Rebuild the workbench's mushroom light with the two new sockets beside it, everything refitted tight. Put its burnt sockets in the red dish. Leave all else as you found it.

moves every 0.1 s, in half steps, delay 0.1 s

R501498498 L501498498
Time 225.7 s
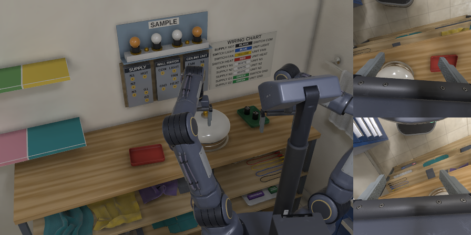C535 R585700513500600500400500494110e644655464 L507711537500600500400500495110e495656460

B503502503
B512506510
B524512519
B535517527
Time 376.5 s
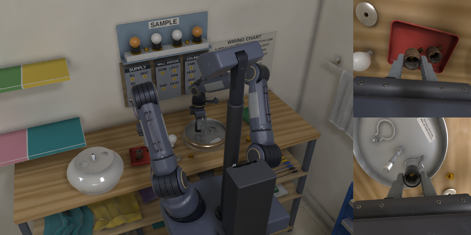C535 R514769611500600500516500401033e572672573 L454773582500600500406500465033e462664522

R501516498500502500500 L501514498
R501534498500506500500 L500532498
R501540498500506500500 L500538498
R501538498500506500500 L501536498
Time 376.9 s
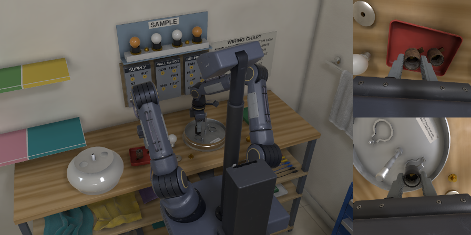C535 R514775611500600499513499401033e570674575 L454779582500600500406500465033e461666525

R501532498 L501532498
R501520498 L501524498
R501510498502496500500 L501512498
R501508498502494500500
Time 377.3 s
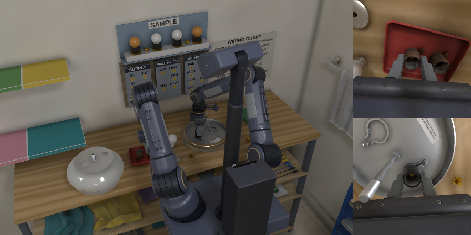C535 R514779611500600500512500401033e569676576 L455784581500600500406500465033e461668528

R501508498500494500500 L500500500
R501508498500494500500
R503510497500492500500
R501504498500492500500
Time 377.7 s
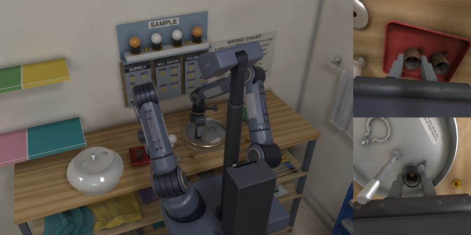C535 R514781611500600500517500401033e569676577 L455784582500600500406500465033e461669528

R501498498500494500500
R501498498500492500500
hold
hold
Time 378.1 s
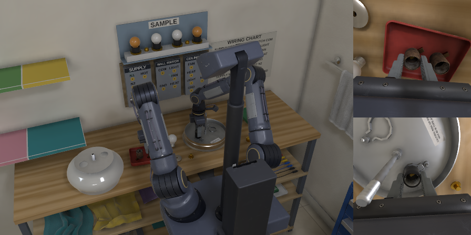C535 R514781611500600500520500402033e569676577 L455784582500600500406500465033e461669528

R501500498500498500513 L500500498500500502513
hold
L501500498500500500500
hold
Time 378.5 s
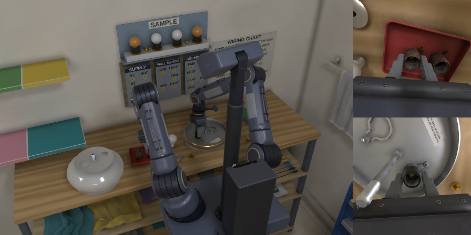C535 R515781611500600500521500402046e569677577 L455785582500600500406500465043e461669528

hold
hold
R501494498 L500494498
R501474498 L501472498
R505452495500502500500 L508448498500502500495
